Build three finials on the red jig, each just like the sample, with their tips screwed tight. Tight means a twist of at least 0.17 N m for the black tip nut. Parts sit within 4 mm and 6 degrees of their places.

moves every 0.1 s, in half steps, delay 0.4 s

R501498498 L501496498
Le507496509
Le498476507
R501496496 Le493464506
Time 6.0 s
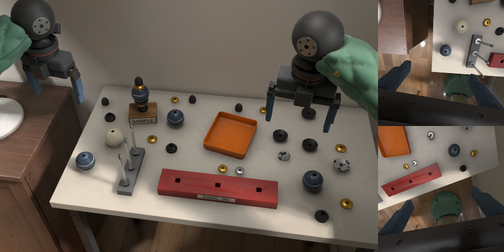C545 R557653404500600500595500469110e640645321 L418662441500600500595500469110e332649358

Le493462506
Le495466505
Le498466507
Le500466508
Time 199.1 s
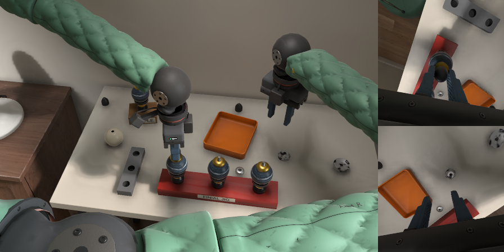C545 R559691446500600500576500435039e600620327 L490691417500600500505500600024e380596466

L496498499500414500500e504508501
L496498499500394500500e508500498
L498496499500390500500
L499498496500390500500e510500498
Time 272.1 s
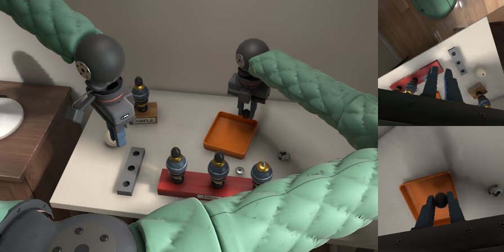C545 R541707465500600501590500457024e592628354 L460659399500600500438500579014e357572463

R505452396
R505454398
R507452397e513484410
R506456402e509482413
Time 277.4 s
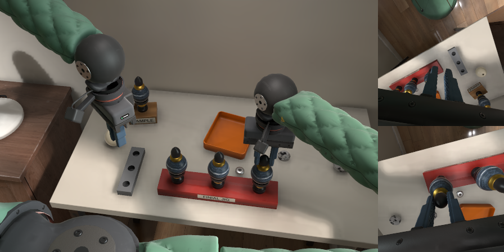C545 R544691408500600500401500516024e603621298 L460659399500600500438500579014e357572463

R498498499500612500500
R498498499502612500500e500498508
R498498499502612500500
R498498500500606500515
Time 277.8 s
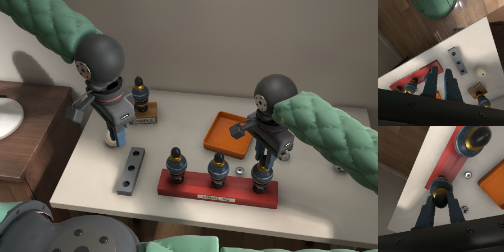C545 R544691408500600500454500589024e603622298 L460659399500600500438500579014e357572463

R498498500500566500512
R498498499502526500500
hold
R498496499500492500500
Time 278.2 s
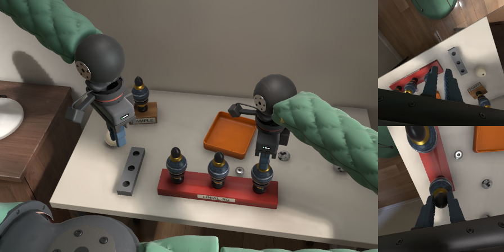C545 R544691408500600500534500594024e603621298 L460659399500600500438500579014e357572463

R496496499500454500500
R498496499500414500500
R498496499500394500500e501498506
R498496499500390500500
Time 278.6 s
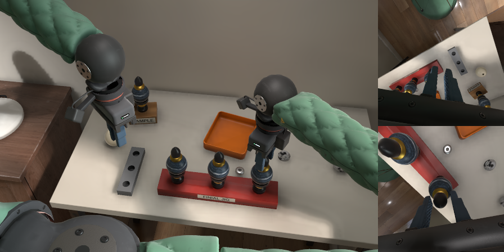C545 R544691408500600500560500580036e603622298 L461659399500600500438500579014e357572463

R498496499500388500500
R498496499500388500500
R498496499500388500500e500496510
R498496499502388500500
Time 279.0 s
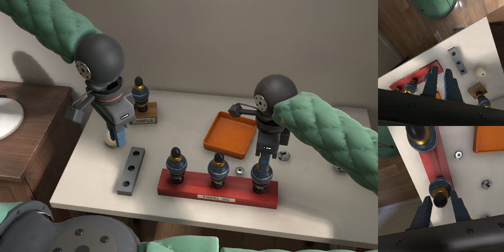C545 R544691408500600500513500599036e603622298 L460659399500600500438500579014e357572463

R498496499502390500500
R498498499500390500500
R498496499500388498500
R498496499500388500500
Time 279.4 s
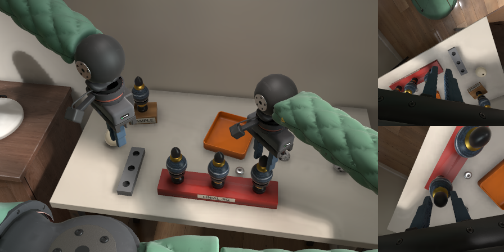C545 R544691408500600500437500577036e603621298 L460659399500600500438500579014e357572463

R498496499500386500500e500494510
R498498499500390500500
R498496499500390500500
R498498499500388500500
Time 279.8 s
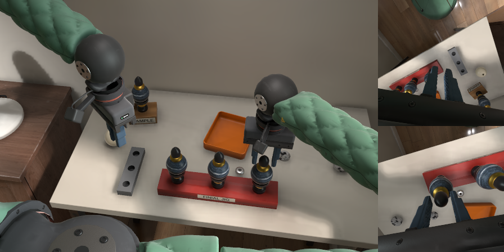C545 R544691408500600500400500509036e603621298 L460659399500600500438500579014e357572463

R498496499500390500500
R498496499500390500500
R498496499500390500500e500496510
R498496499500390500500
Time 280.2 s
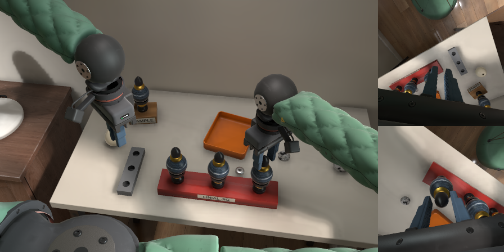C545 R544691408500600500425500433036e603621298 L460659399500600500438500579014e357572463

R496496499500388500500
R496498499500388500500
R498496499500390500500
R500496498500388500500
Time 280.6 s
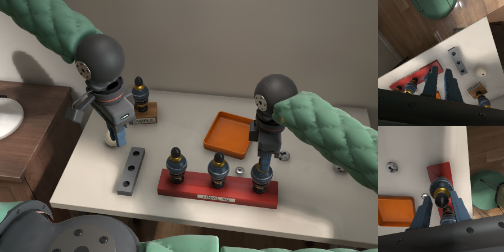C545 R544691408500600500496500400036e603621298 L460659399500600500438500579014e357572463

R498498499500388500500e502496508
R498498499500388500500
R498496499502388500500
R498496499500398500500
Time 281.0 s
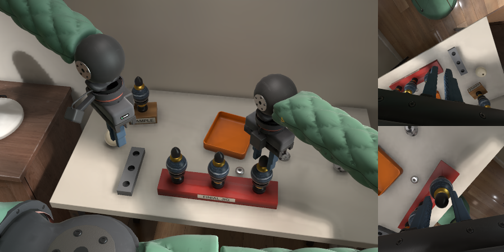C545 R544691408500600500570500428036e603621298 L460659399500600500438500579014e357572463

R498496499500434498500
hold
R498496499500496500500
R498496499500500500478
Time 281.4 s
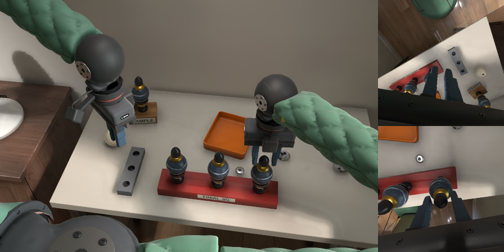C545 R544691408500600500600500491036e603620298 L460659399500600500438500579014e357572463

hold
hold
hold
hold
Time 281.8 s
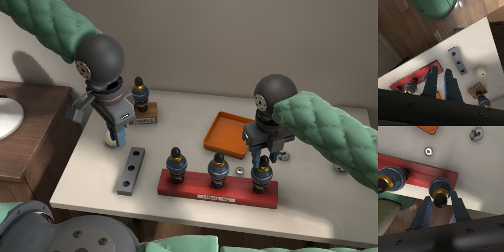C545 R544691408500600500595500530036e603621298 L460659399500600500438500579014e357572463

hold
R498498499500546500500
R498498499500590500500e500498510
R498498499500610500500
R498498499500612500500
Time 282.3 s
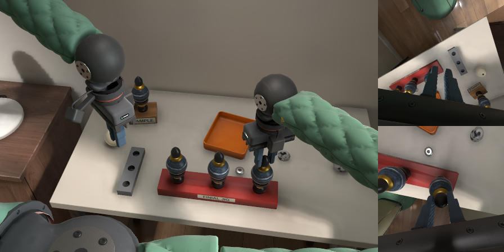C545 R544691408500600500595500530024e603621298 L460659399500600500438500579014e357572463

R498498499502612500500
R498498499502614500500
R498498499500610500500e500498510
R496498499500612500500
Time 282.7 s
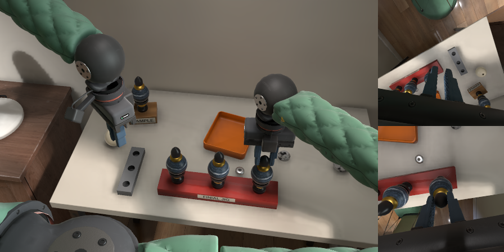C545 R544691408500600500598500479024e603620298 L460659399500600500438500579014e357572463

R496498499502610500500
R498498499502612500500
R498498499502612501500
R498498499502614501500
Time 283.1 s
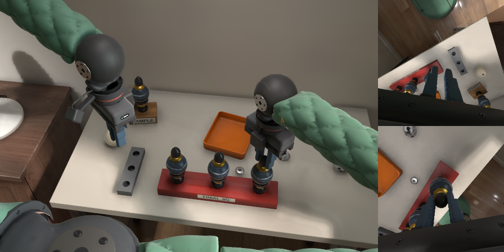C545 R544691408500600500560500420024e603621298 L460659399500600500438500579014e357572463

R498498499502612500500e500498508
R498498500500612500500
R496498501500610500500
R498498499502610500500
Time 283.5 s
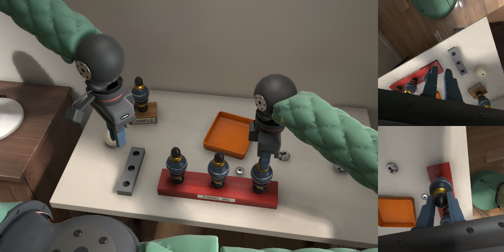C545 R544691408500600500485500401024e603621298 L460659399500600500438500579014e357572463

R498498499502614500500
R498498499500610500500e501500506
R498498499500612498500
R498498499500612500500
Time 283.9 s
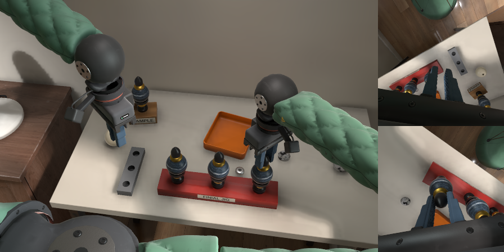C545 R544691408500600500413499451024e603621298 L460659399500600500438500579014e357572463

R498498499500610500500
R498498499500610500500
R498498499500612500500e500498510
R498498499500610500500
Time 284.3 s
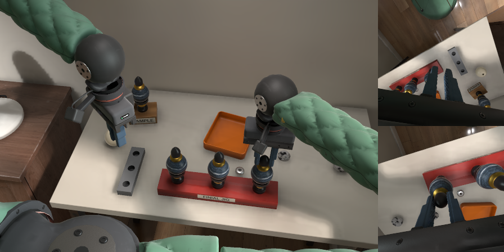C545 R544691408500600500405500530023e603621298 L460659399500600500438500579014e357572463

R498498500500610500500
R498498500500612500500
R498498499502612500500
R498498499502606500515
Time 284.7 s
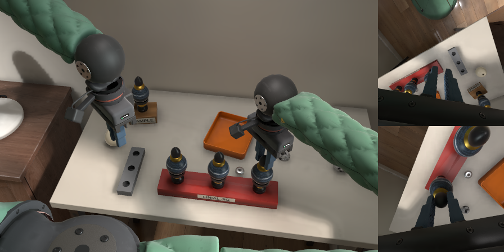C545 R544691408500600500456500590023e603622298 L460659399500600500438500579014e357572463

R498498499502566500513e500496508
hold
hold
R496496499500492500500
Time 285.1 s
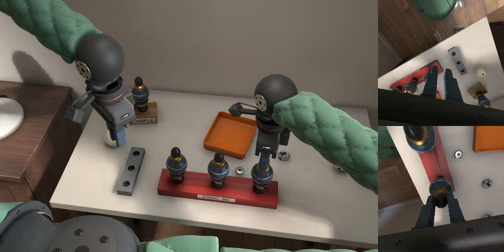C545 R544691408500600500535500594023e603622298 L460659399500600500438500579014e357572463

R498496499500454500500
R498496499500414500500
R498496499500394500500
R498496499500390500500
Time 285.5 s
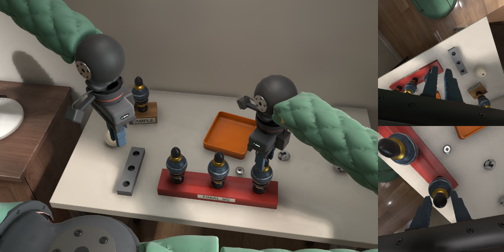C545 R544691408500600500560500580036e603621298 L460659399500600500438500579014e357572463

R498496499500388500500
R498496499500388500500e500496510
R498496499500390500500
R498496499502388500500
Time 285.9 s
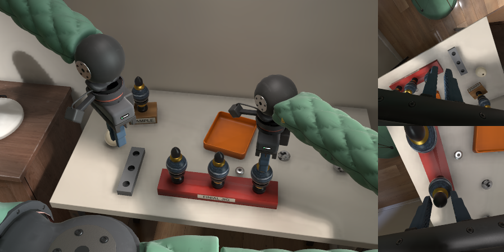C545 R544691408500600500514500599036e603622298 L460659399500600500438500579014e357572463

R497498497502390500500
R498496499500390498500
R498496499500388498500e501496512
R496498499500388500500
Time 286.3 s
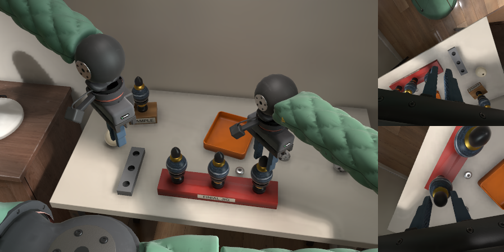C545 R544691408500600500446500584036e603621298 L460659399500600500438500579014e357572463

R498496499500388500500
R498496499500386500500
R498496499500390500500
R498498499500388500500
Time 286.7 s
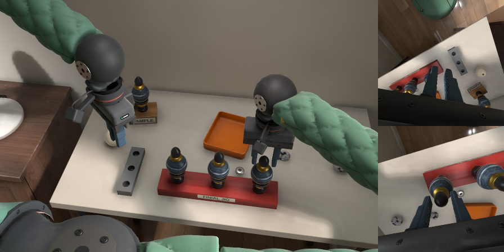C545 R544691408500600500400500509036e603621298 L460659399500600500438500579014e357572463

R498498499500388500500e500496510
R498496499500388500500
R498494499500390500500
R498498499500392500500
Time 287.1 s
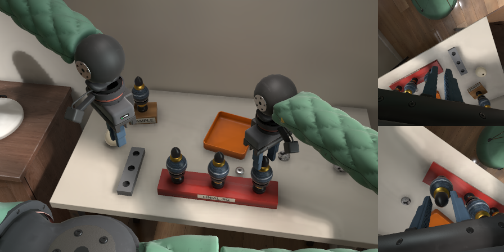C545 R544691408500600500424500434036e603621298 L460659399500600500438500579014e357572463

R498498499500390500500
R498496499500388500500
R498496499500388500500e500496510
R498496499500390498500
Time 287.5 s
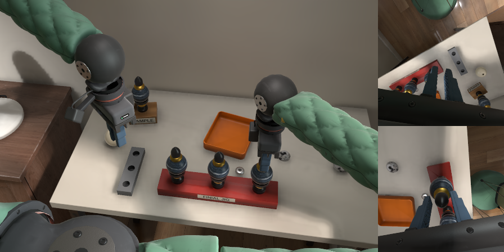C545 R544691408500600500486500401036e603621298 L460659399500600500438500579014e357572463

R496496499500388498500
R496498499500388500500
R498498499500386500500
R500496498500396500500e500494510
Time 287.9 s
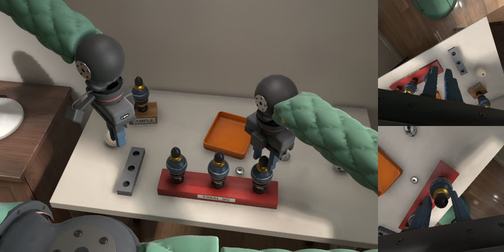C545 R544691408500600500569500427036e603621298 L460659399500600500438500579014e357572463

R498496499500432500500
hold
hold
R498496499500500500478
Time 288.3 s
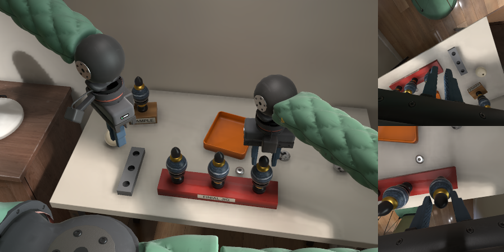C545 R544691408500600500600500500036e603621298 L460659399500600500438500579014e357572463

hold
hold
hold
hold
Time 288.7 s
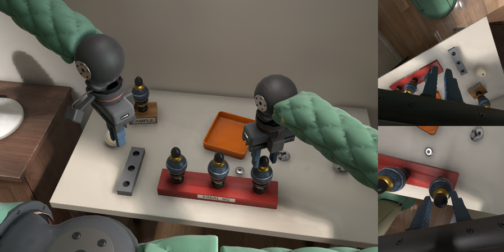C545 R544691408500600500596500529036e603620298 L460659399500600500438500579014e357572463

hold
R498498499500546498500
R498498499500590500500
R498498499500610500500
R498498499500610500500
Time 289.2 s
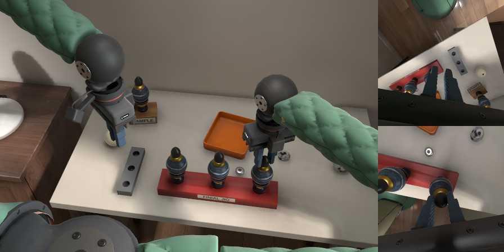C545 R544691408500600500596500530023e603620298 L460659399500600500438500579014e357572463

R498498499500612500500
R498498499500612500500e501500506
R498498499502610500500
R498498499502612500500
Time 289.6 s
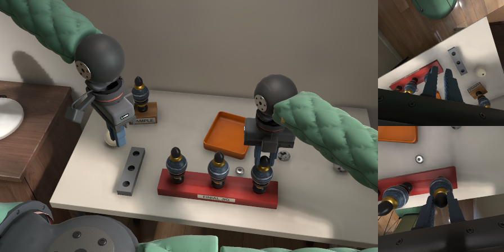C545 R544691408500600500598500479023e603620298 L460659399500600500438500579014e357572463

R498498499502610500500
R498498499502614500500e500500508
R496498499502612500500
R496498501502610500500
